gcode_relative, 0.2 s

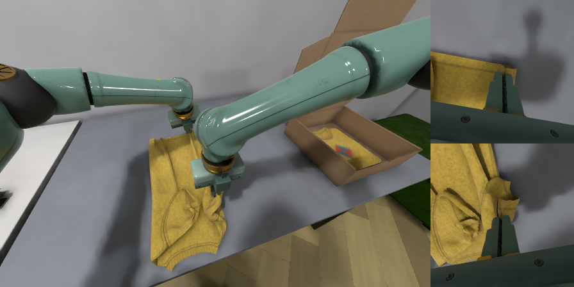R 402 -2 59, -1 3 -100, 27 -96 -4, 2. L 677 109 42, 35 4 -94, 31 -95 8, 3. Base. Head 0 45. Camera 218 0 423, 71 0 -71, 0 -100 0

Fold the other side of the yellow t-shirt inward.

T1 G91 G1 X-3.6 Y10.7 Z1.3 A0.7 B0.1 C-1.0 S0.0
T2 G91 G1 X-2.2 Y6.2 Z0.2 A-1.5 B-0.4 C0.0 S5.0
